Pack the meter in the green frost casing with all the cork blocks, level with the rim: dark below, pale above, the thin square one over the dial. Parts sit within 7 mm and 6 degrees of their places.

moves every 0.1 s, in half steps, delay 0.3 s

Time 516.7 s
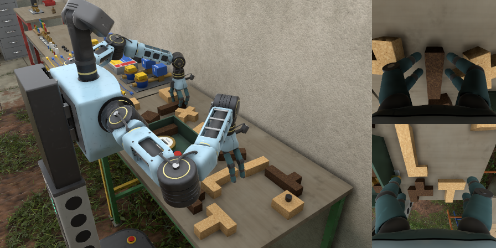C532 R527678464500600500555500416112t519431629i519569629m481569629r481431629e493634396 L488708634500600500554500416046t519531631i519469631m481469631r481531631e417628616

hold
Lt500495500i500505500r500495500
Lt500495500i500506500m500505500r500495500
Lt500499500i500502500m500501500r500498500
Lt500492498i500514496m500513497r500487496
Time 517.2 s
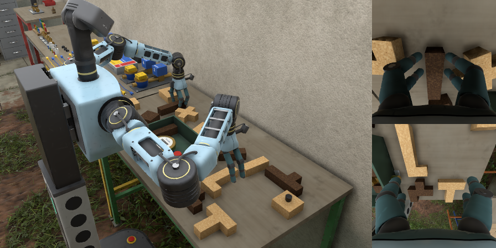C532 R527678464500600500555500416112t519431629i519569629m481569629r481431629e493634396 L488708634500600500554500416040t519528631i519471631m481472631r481529631e417628616

Lt500483494i500527489m500526490r500473490
Lt500477491i500535484m500534485r500465484
Lt500479492i500531486m500530487r500469486
Lt500481493i500530487m500528488r500471487
Lt500483494i500528488m500527489r500473489
Lm500526489r500474489
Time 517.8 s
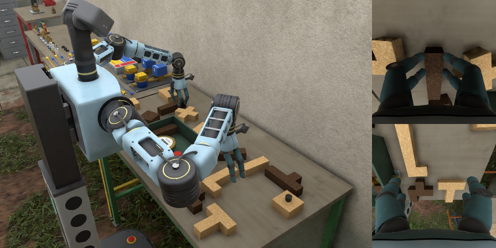C532 R527678464500600500555500416112t519431629i519569629m481569629r481431629e493634396 L488708634500600500554500416030t519523630i519476631m481477631r481523631e417628616

Lt500484495i500527489m500526490r500474490
Lm500525490r500475490
L498494499i500526490
L498466496
L499434489500504500500
L503418454501520498500
L507418415502538497500
L511430377504552495500e490456497
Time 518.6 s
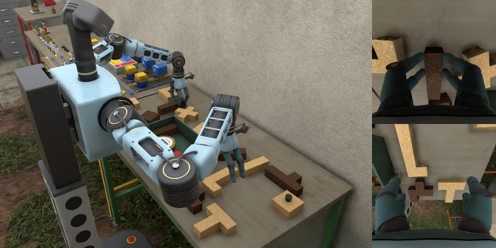C532 R527678464500600500555500416112t519431629i519569629m481569629r481431629e493634396 L488706634500600500554500416031t519523630i519476631m481477631r481523631e417627616

L513440359505560496500e502456491
L513450349505564496500e517458485
L513454346504566498500
L514456344504568498500
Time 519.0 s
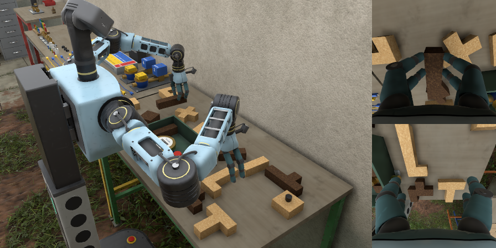C532 R527678464500600500555500416112t519431629i519569629m481569629r481431629e493634396 L490692617503600502532501405031t519523630i519476631m481477631r481523631e414618616

L514460344504568498500
L513470341507568498500
L513480341507568498500
L513488339507568498500
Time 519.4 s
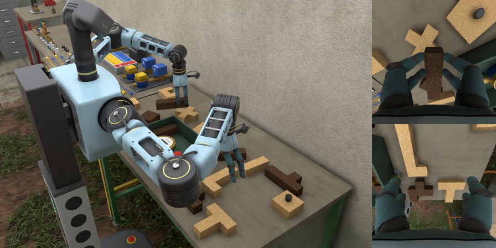C532 R527678464500600500555500416112t519431629i519569629m481569629r481431629e493634396 L492685595505600504499504400031t519523630i519476631m481477631r481523631e417614614

L513492339507570498500e577484438
L513496339508570499500e580486428
L513496341508568499500e581488418
L512498343508568499500
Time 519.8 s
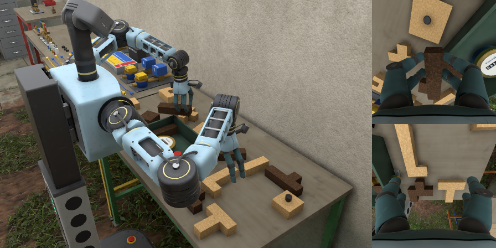C532 R527678464500600500555500416112t519431629i519569629m481569629r481431629e493634396 L495682565508599507457510410031t519523630i519476631m481477631r481523631e430610605

L512500353508564499500
L508510385506550499500
L504518422503534500500
L500520460
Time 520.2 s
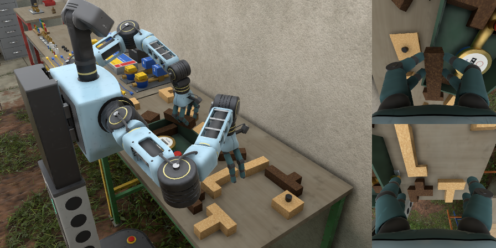C532 R527678464500600500555500416112t519431629i519569629m481569629r481431629e493634397 L498681543511599509429514431031t519523630i519476631m481477631r481523631e440608595

L498518483
L498510496
hold
hold
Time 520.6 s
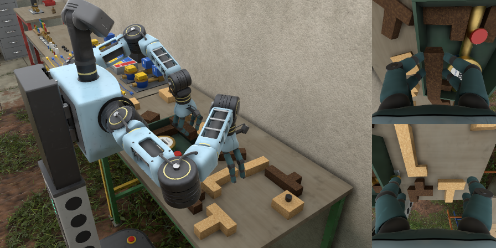C532 R527678464500600500555500416112t519431629i519569629m481569629r481431629e493634397 L499684530513599509417515446031t519523630i519476631m481477631r481523631e448610584

hold
L496528499503502500500
L497556498
L497582498
L498590499
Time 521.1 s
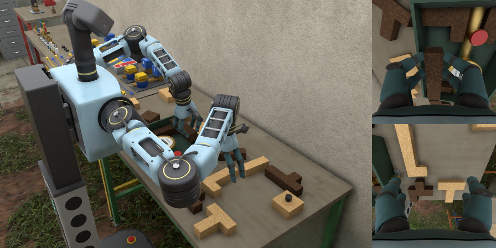C532 R527678464500600500555500416112t519431629i519569629m481569629r481431629e493634397 L499685529513599508417515446031t519523630i519476631m481477631r481523631e448610584

L497578500
L496560502
L494534501
hold
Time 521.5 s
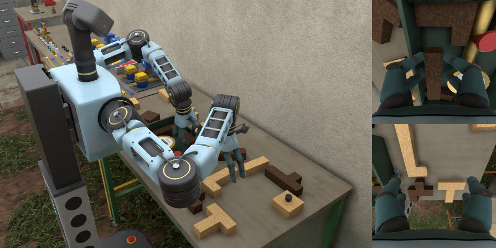C532 R527678464500600500555500416112t519431629i519569629m481569629r481431629e493634397 L499696529513599509417516447031t519523630i519476631m481477631r481523631e451615583

L497504500
hold
hold
hold
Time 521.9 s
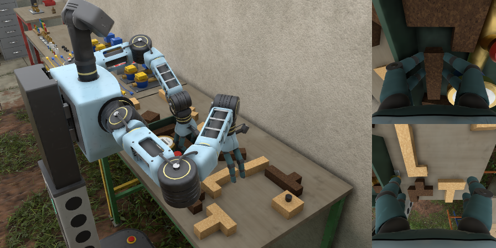C532 R527678464500600500555500416112t519431629i519569629m481569629r481431629e493634397 L499704529513599509417516447031t519523630i519476631m481477631r481523631e452619582

L497498500t500492498i500513496m500513496r500487496
Lt500499500i500499500m500499500r500499500
Lt500502500i500498500m500498500r500502500
Lt500504500i500496500m500496500r500504500
Lt500505500i500497500m500497500r500504500
hold
Li500498500m500498500r500503500
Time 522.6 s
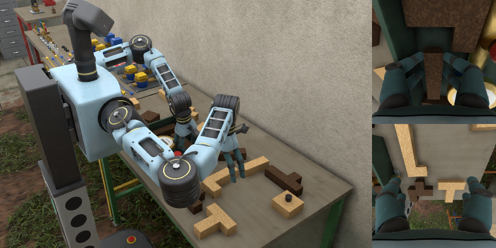C532 R527678464500600500555500416112t519431629i519569629m481569629r481431629e493634397 L499704529513599509417516447035t519525630i519474631m481474631r481525631e452619582

Lt500502500i500498500m500498500
Lr500502500
hold
hold
L496482499
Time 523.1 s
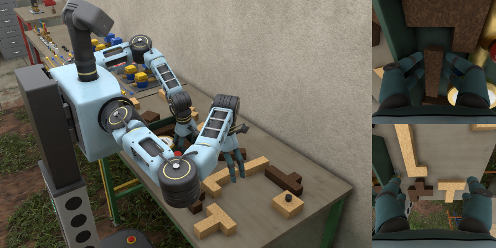C532 R527678464500600500555500416112t519431629i519569629m481569629r481431629e493634397 L499704529513599509417516447043t519530630i519470631m481471631r481529631e452619582

L492462497
L492442497
L492430497e490460500
L496426499e488460503
L496430499
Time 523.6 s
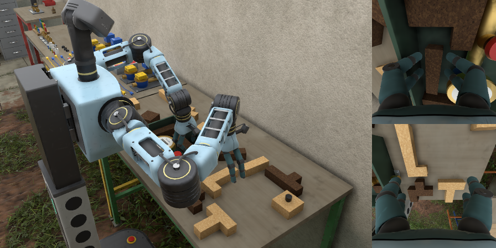C532 R527678464500600500555500416112t519431629i519569629m481569629r481431629e493634397 L499701529513599509417516447044t519530630i519470631m481470631r481530631e452618582

L497450500
hold
hold
hold
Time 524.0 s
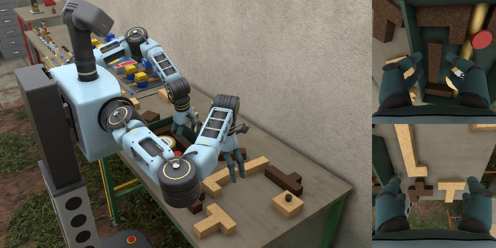C532 R527678464500600500555500416112t519431629i519569629m481569629r481431629e493634397 L498689528513599509417516447044t519530630i519470631m481470631r481530631e450612583

hold
L495502519498500503500t500507500i500493500m500493500r500507500
L496508538495500506500t500518500i500482500m500481500r500519500
L495512552493500510500t500527500i500473500m500473500r500527500
L496512558491498511500t500521500
